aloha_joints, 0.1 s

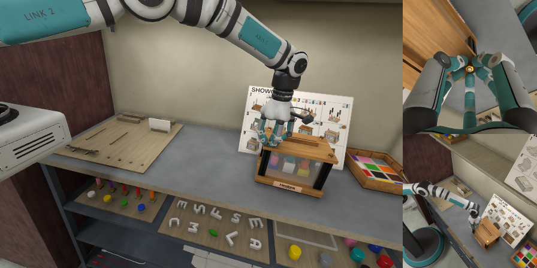R joints 55 63 50 0 67 -139, 477 -589 181, 0 0 -100, 11 99 0, 21, tips 0 -19 147, 18 -6 146, 11 15 147, -11 15 146, -18 -5 147. Torso joints 824. Base. Camera -133 -485 486, 86 20 -46, 25 -97 6
[0.956, 1.102, 0.870, 0.004, 1.168, -2.423, 0.13, 0.000, -0.019, 0.147, 0.018, -0.006, 0.146, 0.011, 0.015, 0.147, -0.011, 0.015, 0.146, -0.018, -0.005, 0.147, 0.824, 0.000, 0.000, 0.000]

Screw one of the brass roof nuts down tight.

[0.955, 1.107, 0.859, 0.002, 1.178, -2.847, 0.14, 0.000, -0.018, 0.146, 0.018, -0.006, 0.146, 0.011, 0.015, 0.147, -0.011, 0.014, 0.146, -0.018, -0.005, 0.147, 0.824, 0.000, 0.000, 0.000]
